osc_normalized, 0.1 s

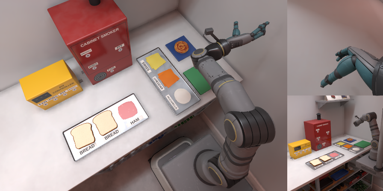R 424 -342 407, 43 -90 4, -82 -37 43, 78, tips 13 -10 103, 16 89 104, 4 72 103. Base. Camera 229 239 871, 32 -20 -93, -53 -85 -1

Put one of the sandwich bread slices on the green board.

[0.000, 0.000, 0.000, 0.000, 0.000, 0.000, -0.49, 0.000, 0.000, 0.000, 0.000, 0.000, 0.000, 0.003, -0.022, -0.063, 0.000, 0.000, 0.000]
